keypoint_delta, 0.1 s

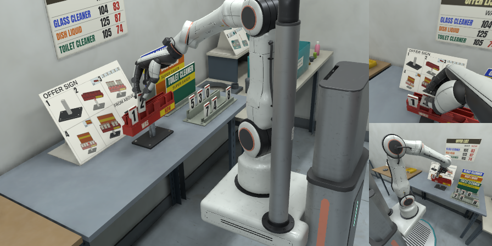R -202 568 1366, -33 88 -35, -81 -6 59, 0, tips 21 56 176, 34 77 178, 8 78 177, -15 61 79, -31 60 72. Base. Camera 1626, -3 46 89, 100 7 0

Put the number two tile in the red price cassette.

R496500491501506513508506507t501513496i498493497m500495497r500501500l501500500 B500500500
